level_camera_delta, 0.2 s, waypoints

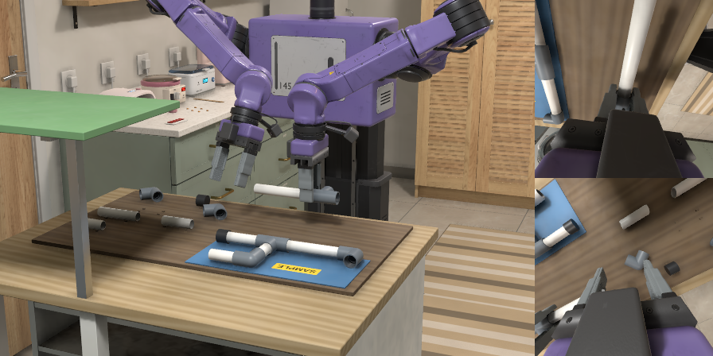R -90 493 1785, -28 92 -28, -72 0 70, 68. L 84 511 1720, 0 100 1, 41 -1 91, 27. Base. Camera 595, 0 27 96, 100 1 0

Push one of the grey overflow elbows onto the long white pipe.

R484510508503549496500 L499500500499500501473 B500500500
